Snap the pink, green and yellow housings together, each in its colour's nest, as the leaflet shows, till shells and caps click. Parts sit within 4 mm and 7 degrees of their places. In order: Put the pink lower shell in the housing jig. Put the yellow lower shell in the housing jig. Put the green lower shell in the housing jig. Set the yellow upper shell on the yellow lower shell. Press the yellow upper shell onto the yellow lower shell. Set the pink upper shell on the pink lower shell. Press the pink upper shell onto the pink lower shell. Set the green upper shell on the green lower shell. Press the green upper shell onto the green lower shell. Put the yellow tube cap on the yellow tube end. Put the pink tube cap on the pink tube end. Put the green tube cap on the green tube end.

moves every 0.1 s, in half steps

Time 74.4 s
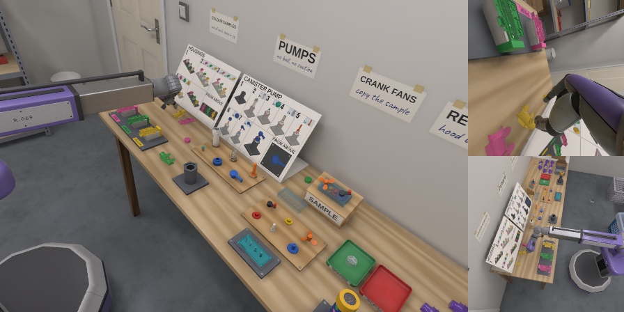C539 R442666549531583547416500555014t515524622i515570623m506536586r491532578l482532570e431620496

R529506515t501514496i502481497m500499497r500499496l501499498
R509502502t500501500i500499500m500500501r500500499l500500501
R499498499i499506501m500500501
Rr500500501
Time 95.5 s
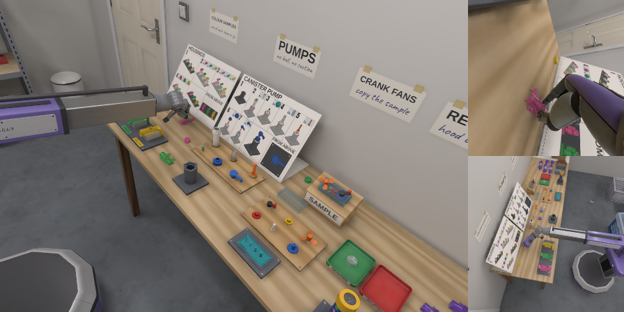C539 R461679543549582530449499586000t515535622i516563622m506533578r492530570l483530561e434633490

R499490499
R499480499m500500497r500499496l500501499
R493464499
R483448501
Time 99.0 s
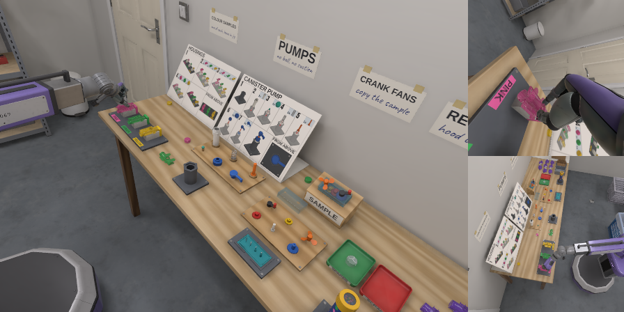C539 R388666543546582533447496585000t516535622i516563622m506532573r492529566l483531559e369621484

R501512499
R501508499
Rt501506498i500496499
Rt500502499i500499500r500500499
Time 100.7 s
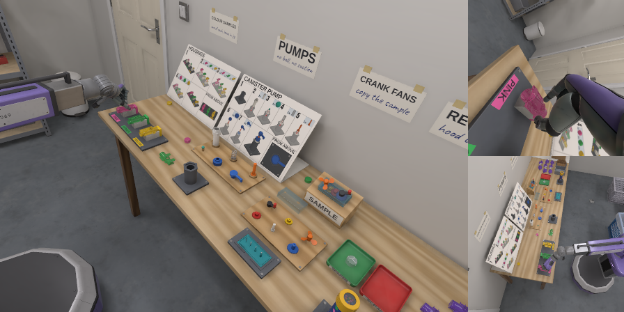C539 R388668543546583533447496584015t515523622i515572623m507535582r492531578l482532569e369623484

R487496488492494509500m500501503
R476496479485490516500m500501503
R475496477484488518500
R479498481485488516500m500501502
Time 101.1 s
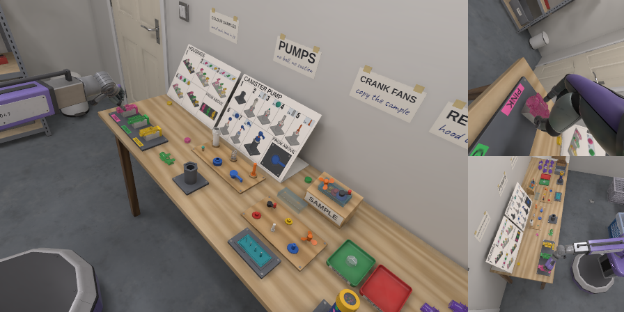C539 R384668540535589528441498581016t516523622i515572623m507536585r492531578l482532570e370620484

R481498483485490514500
R482500484485490514500
R485508487488492513500
R491514492491494510500
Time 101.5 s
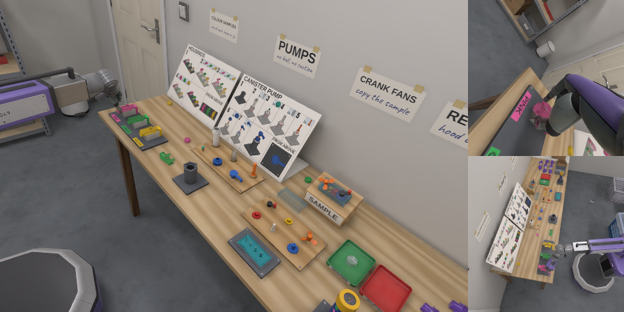C539 R380669537525594522436499577016t516523622i515572623m507537586r492531578l482532570e373619486

R497514494495496506500
R500508497
hold
R499500499
Rt500502500i500496500
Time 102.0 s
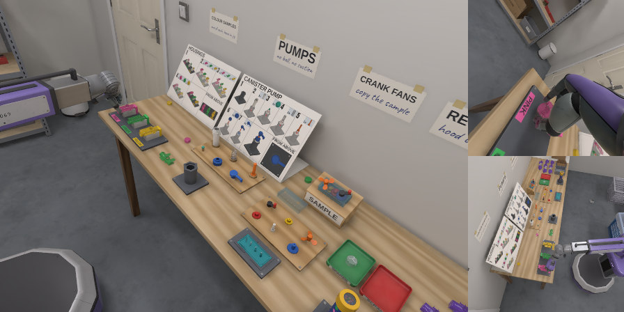C539 R379671536524595520435500576016t516523622i515572623m507537586r492531578l482532570e374620487

Rt499506500i500493500
hold
Rt500505500i501494500
Rt500505500
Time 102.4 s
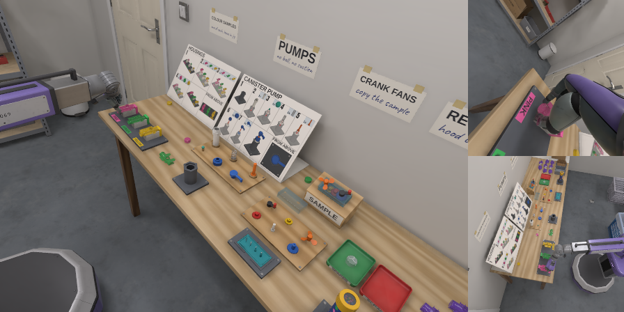C539 R379671536524595520435500576008t515528622i515566623m507537586r492531578l482532570e374620487

Rt500503499i500497500
R501498499t501507497i501493499m500498497r500499497l501500498
Rt501508497m500498496r500499496l501499496
Rt501509497i501492498m500498496r500499496
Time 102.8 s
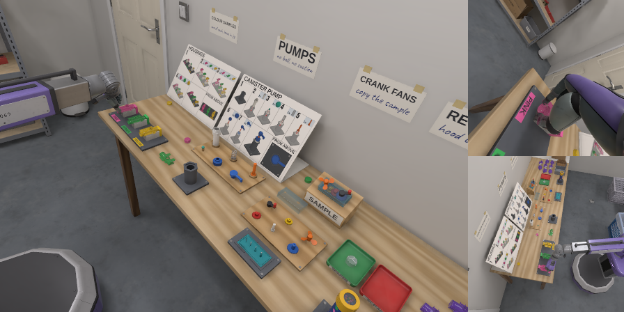C539 R379671536524595520435500576005t515529622i516564623m507535584r492530576l482532568e374620487

Rt501509498m500498496r500499496l501499496
Rm500498496r500499496l501499496
Rt501508498m500499496r500499496l501500496
Rm500499496r500499496l501500497
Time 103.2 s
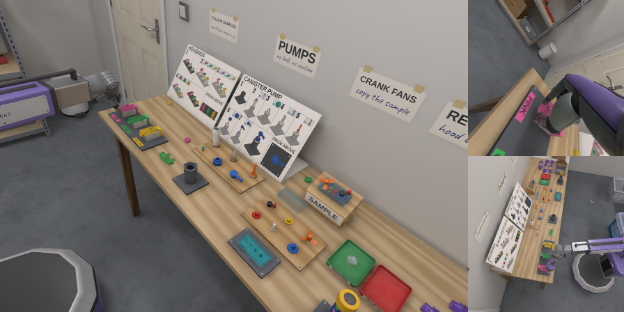C539 R379671536524595520435500576004t515529622i516564622m507533578r492529571l483531562e374620487

Rm500499496r500499496l501500497
Rt500504499i500496500m500499499r500500499l500500499
Rt499500500i500501500m500500502r500501502l500500502
Rt500499500m500501503
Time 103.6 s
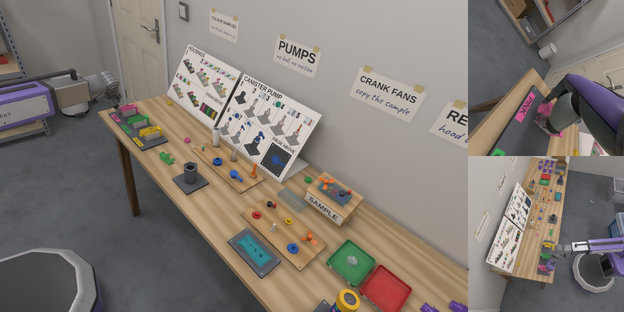C539 R379671536524595520435500576005t515529622i515566623m507532578r492529571l483531561e374620487

hold
Rt500499500i500500499
Ri500501500
Rt500499500
hold
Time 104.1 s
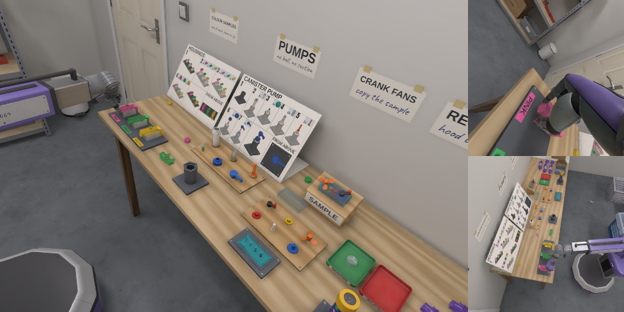C539 R379671536524595520435500576007t515527622i516566623m507533579r492530572l483531562e374620487

hold
Rt501498500i500502500m500501503r500501503l500500502
Rt500498500m500501505l499501506
Ri499502500r499501503
R499492499i499502500m500501503r499501503l500501503
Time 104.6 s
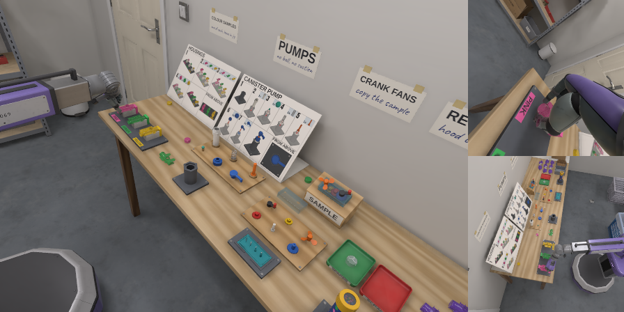C539 R379671536524595520435500576011t515525622i515568623m507534583r492531575l482531567e374620487

R500480497m499501503l500501502
R503470500t500505500i500499500m499502503r500500502l500501503
R504466504t500506500i500497500r500500501
R508470510m500501501
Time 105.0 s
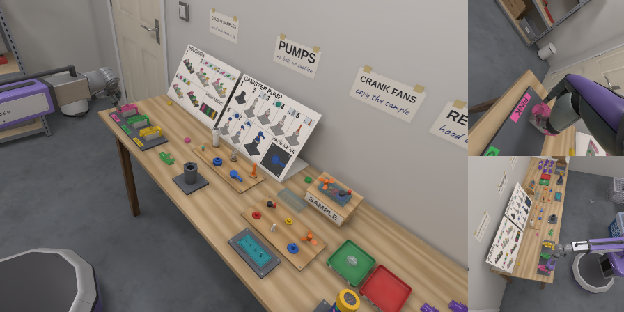C539 R380666537524595520435500576008t515529622i515568623m506536587r491531578l482532570e374616487

R512480514t500505500i500497500
R516488518t500505500i501496500
R516494518i501495499
R514496518t500504500i501495499
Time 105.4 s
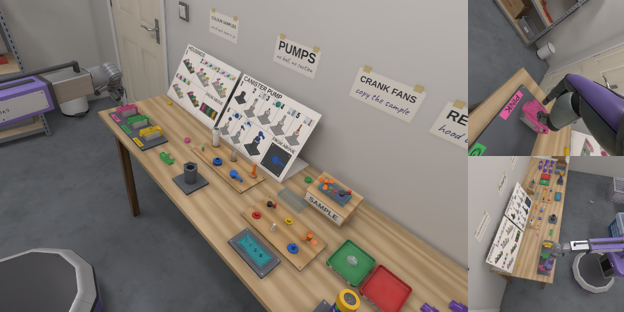C539 R383663540524595520435500576000t515535622i516563622m506536587r491531578l482532570e377614491

R512500514t500504500i500498500
R508502510t500504500i499503501
R504506504t500504500i499503501
R501508501t500505500i500499500
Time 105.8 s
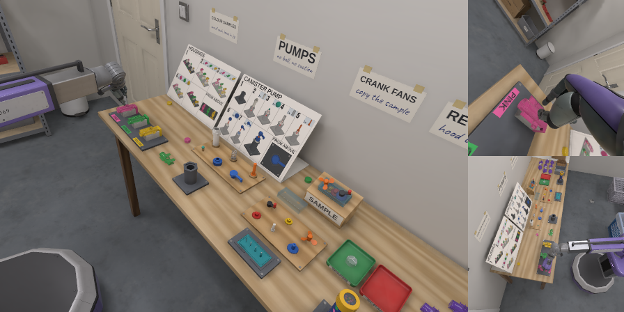C539 R384664543524595520435500576000t515539622i516563622m506537587r491531578l482532570e379615493

R501506499i501496499
R501506499t500505499i501495499
R501506499
R500510500i499504501
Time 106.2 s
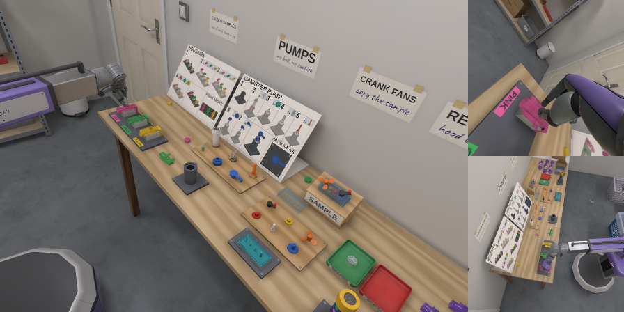C539 R385665543524595520435500576000t515541622i517558621m506537587r491531578l482532570e379616493

R500514500
R500518500i499503501
R501522501i501497500
R501522501t502502500i501496499
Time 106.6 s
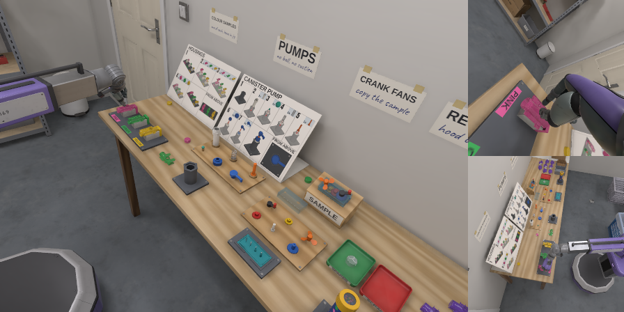C539 R384666542524595521436500576000t513542622i516562622m506538587r491531578l482532570e379617493

R503522503t502499500i501495499
hold
R503520506t503498501i499505501
Rt503497501i499503500
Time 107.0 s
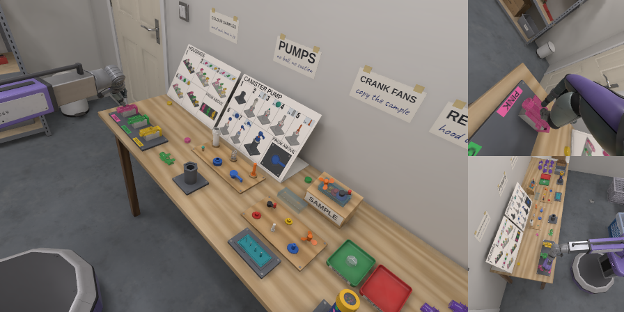C539 R384667542525595521436500577000t512541620i517559622m506537586r491531578l482532570e378617493

Ri500498500
Rt504497501i500501500
R504510504t503496502i499504501
R504502504t504495502i500501500
